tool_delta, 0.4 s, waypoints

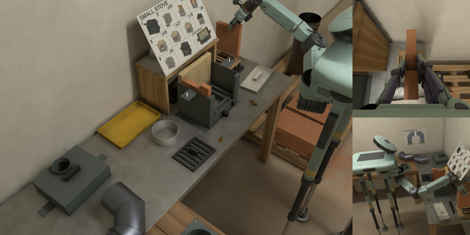R 274 1005 1725, -42 83 36, 65 0 76, 25. Base. Camera 1266, -3 71 71, 100 4 0

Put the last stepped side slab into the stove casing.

R483500450500501500491 B500500500
